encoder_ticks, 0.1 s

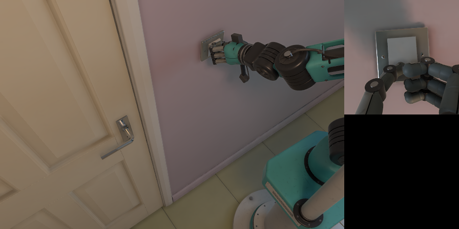R joints -47 -1 129 37 -1 -65, 443 181 1213, 88 5 -47, -5 100 1, 0, tips 0 0 122, 19 9 91, 0 10 91, -19 9 91. Camera -102 629 1911, 49 -24 -84, -51 -86 -5
1518,2031,3515,2471,2035,1312,0,0,0,122,19,9,91,0,10,91,-19,9,91

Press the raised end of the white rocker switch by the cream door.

1530,2038,3505,2461,2033,1305,0,0,-1,122,19,9,92,0,10,91,-19,9,92
